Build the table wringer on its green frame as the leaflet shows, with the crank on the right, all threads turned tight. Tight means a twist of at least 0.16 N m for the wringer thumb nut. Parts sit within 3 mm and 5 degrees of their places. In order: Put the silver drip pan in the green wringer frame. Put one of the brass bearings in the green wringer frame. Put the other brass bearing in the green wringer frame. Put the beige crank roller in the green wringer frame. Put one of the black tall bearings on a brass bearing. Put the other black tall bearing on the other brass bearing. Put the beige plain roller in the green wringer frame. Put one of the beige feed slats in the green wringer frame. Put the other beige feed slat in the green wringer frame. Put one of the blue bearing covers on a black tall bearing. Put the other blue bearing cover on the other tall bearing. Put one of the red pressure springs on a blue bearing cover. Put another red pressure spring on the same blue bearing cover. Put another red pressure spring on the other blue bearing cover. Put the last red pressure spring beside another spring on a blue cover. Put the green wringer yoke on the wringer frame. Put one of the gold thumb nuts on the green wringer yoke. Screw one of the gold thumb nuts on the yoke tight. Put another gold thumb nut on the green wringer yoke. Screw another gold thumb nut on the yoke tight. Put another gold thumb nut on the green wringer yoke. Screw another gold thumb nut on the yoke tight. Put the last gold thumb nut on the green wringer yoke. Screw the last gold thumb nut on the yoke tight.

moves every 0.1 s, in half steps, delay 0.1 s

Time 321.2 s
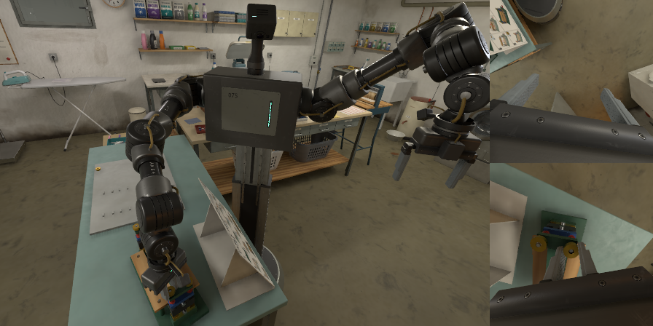C531 R454667345500600499443500418024e433577399 L611581368500600500598500481110e631502427

R501504502502630499500
R501504502502630499500e502504499
R501504502502632499500e504500499
R502504501500632500500e503498497
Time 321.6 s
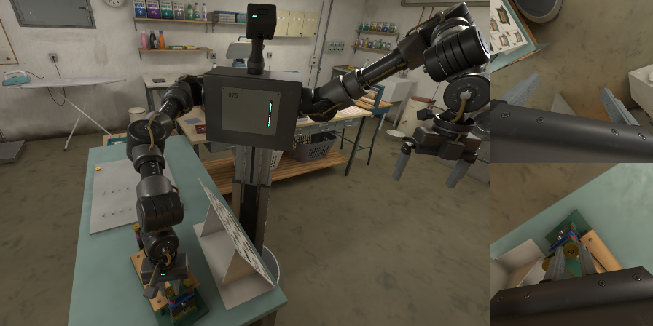C531 R455667346500600499402500482024e434578399 L611582368500600500598500481110e632502427

R502504501500632500500e504502499
R502504499502630499500e510504499
R502504499502632499500e509504502
R502504499500632500500e504504499
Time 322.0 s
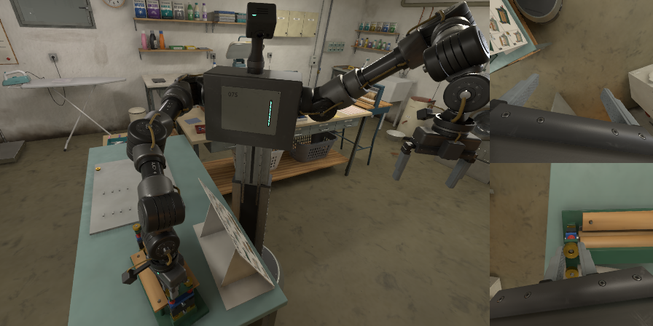C531 R455667345500600500432500573024e435577399 L611581368500600500598500480110e632502427

R502504499500632500500e504506499
R500504500500632500500e504504499
R499504498500630500500e504502501
R499504498500632500500e504502501
